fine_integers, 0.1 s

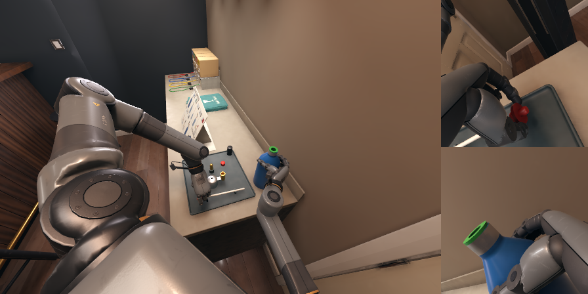R 608 115 177, 65 73 -21, 75 -67 1, 83, tips 23 -10 123, 27 84 125, 6 93 124, -17 92 121. L 322 308 53, 0 0 -100, 46 89 0, 14, tips 17 -25 123, 25 -68 125, 6 -44 68, -13 -40 60. Base. Head 36 44. Camera 112 48 690, 58 42 -70, 58 -81 0
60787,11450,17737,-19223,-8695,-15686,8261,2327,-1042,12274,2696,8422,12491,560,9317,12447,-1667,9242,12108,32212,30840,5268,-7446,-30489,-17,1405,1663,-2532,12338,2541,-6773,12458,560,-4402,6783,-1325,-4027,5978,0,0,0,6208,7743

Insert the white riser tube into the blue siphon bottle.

61182,11053,16123,-19418,-8591,-15484,6803,1858,3397,12457,2494,5791,12065,560,7902,12349,-1565,8508,12063,32752,30770,9014,-7250,-30333,100,4,1854,-3694,12113,2444,-5608,12154,560,-4399,6616,-1322,-4076,5811,-1,0,4,6196,7742
